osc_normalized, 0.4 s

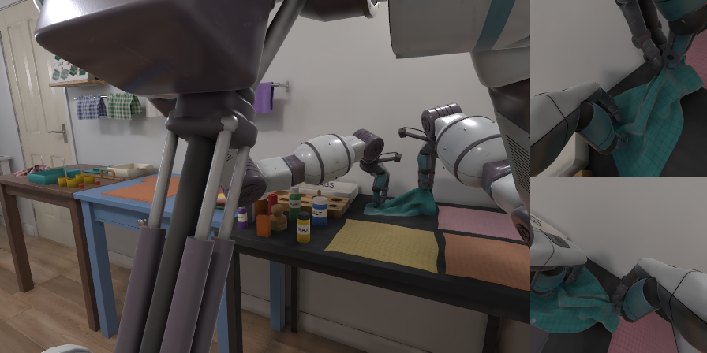R 844 -202 883, 3 0 -100, 100 0 3, 0, tips 22 51 152, 31 68 154, 6 64 153. L 854 -58 803, 1 0 -100, -99 13 -1, 28, tips 21 -33 153, 30 -82 155, 6 -82 155. Base. Camera -241 -165 1120, 86 46 -21, 47 -88 -1

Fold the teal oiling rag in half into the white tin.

[0.000, 0.000, 0.000, 0.000, 0.000, 0.000, 1.00, 0.000, 0.000, 0.000, 0.000, 0.000, 0.000, 0.000, 0.000, 0.000, 0.001, 0.000, -0.021, 0.000, 0.000, 0.000, 0.53, 0.000, 0.000, 0.000, 0.000, 0.000, 0.000, 0.000, 0.000, 0.000, 0.000, 0.000, 0.000]
